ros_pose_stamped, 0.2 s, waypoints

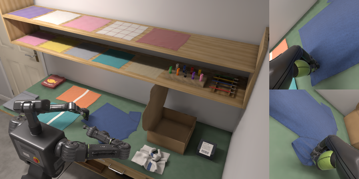R 414 -167 16, 0 0 -100, 98 -21 0, 0, tips 14 52 119, 18 58 126, 3 57 124, -12 52 122, -28 54 109. L 559 105 17, 0 -2 -100, -98 21 0, 0, tips 13 -51 123, 22 -51 126, 3 -49 125, -12 -48 122, -28 -49 110. Base. Camera -563 -939 1384, 73 37 -58, 46 -89 0
right_pose: {position: {x: 0.4139, y: -0.1666, z: 0.0158}, orientation: {x: 0.778, y: 0.629, z: -0.002, w: 0.001}}
right_gripper: {position: 0.0000}
right_thumb: {thumb_x: 0.0140, thumb_y: 0.0517, thumb_z: 0.1187}
right_index: {index_x: 0.0177, index_y: 0.0580, index_z: 0.1255}
right_middle: {middle_x: 0.0034, middle_y: 0.0566, middle_z: 0.1243}
right_ring: {ring_x: -0.0124, ring_y: 0.0522, ring_z: 0.1218}
right_little: {little_x: -0.0280, little_y: 0.0543, little_z: 0.1094}
left_pose: {position: {x: 0.5592, y: 0.1053, z: 0.0165}, orientation: {x: 0.628, y: -0.778, z: 0.006, w: 0.006}}
left_gripper: {position: 0.0000}
left_thumb: {thumb_x: 0.0133, thumb_y: -0.0511, thumb_z: 0.1230}
left_index: {index_x: 0.0220, index_y: -0.0509, index_z: 0.1259}
left_middle: {middle_x: 0.0031, middle_y: -0.0486, middle_z: 0.1252}
left_ring: {ring_x: -0.0125, ring_y: -0.0477, ring_z: 0.1218}
left_little: {little_x: -0.0280, little_y: -0.0494, little_z: 0.1096}
base: {forward: 0.0000, left: 0.0000, turn_left: 0.000}

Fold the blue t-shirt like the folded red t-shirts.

right_pose: {position: {x: 0.4133, y: -0.1680, z: 0.0135}, orientation: {x: 0.778, y: 0.628, z: -0.004, w: 0.000}}
right_thumb: {thumb_x: 0.0190, thumb_y: 0.0708, thumb_z: 0.1076}
right_index: {index_x: 0.0198, index_y: 0.0370, index_z: 0.1165}
right_middle: {middle_x: 0.0046, middle_y: 0.0488, middle_z: 0.1210}
right_ring: {ring_x: -0.0124, ring_y: 0.0525, ring_z: 0.1218}
right_little: {little_x: -0.0279, little_y: 0.0542, little_z: 0.1095}
left_pose: {position: {x: 0.5591, y: 0.1054, z: 0.0231}, orientation: {x: 0.628, y: -0.779, z: 0.006, w: 0.006}}
left_gripper: {position: 0.0088}
left_thumb: {thumb_x: 0.0148, thumb_y: -0.0295, thumb_z: 0.1245}
left_index: {index_x: 0.0220, index_y: -0.0674, index_z: 0.1264}
left_middle: {middle_x: 0.0036, middle_y: -0.0667, middle_z: 0.1261}
left_ring: {ring_x: -0.0130, ring_y: -0.0697, ring_z: 0.1224}
left_little: {little_x: -0.0296, little_y: -0.0723, little_z: 0.1102}
base: {forward: 0.0001, left: -0.0001, turn_left: 0.000}
